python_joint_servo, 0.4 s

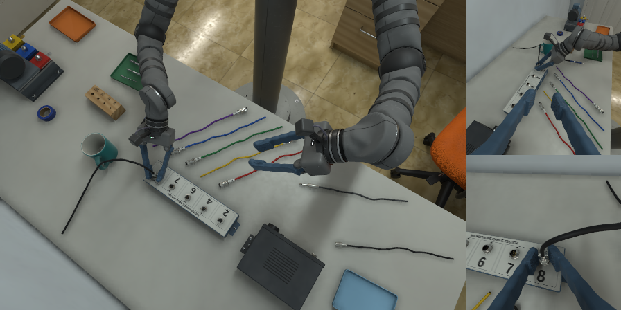R joints 29 28 -26 98 40 -88 58, 685 -283 63, 69 -7 -72, -9 -100 2, 16. L joints 65 19 -34 70 -124 108 86, 651 30 293, 2 -80 -60, -99 8 -14, 30. Camera 869 40 897, -32 -11 -94, -18 98 -5
right.servo_j([0.510, 0.495, -0.457, 1.717, 0.706, -1.544, 1.019])
right.gripper.move(0.016)
left.servo_j([1.139, 0.327, -0.588, 1.222, -2.158, 1.885, 1.496])
left.gripper.move(0.030)

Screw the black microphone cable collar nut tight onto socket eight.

right.servo_j([0.681, -0.011, -0.306, 1.277, 0.139, -2.099, 1.899])
right.gripper.move(0.011)
left.servo_j([1.140, 0.325, -0.589, 1.219, -2.159, 1.884, 1.495])
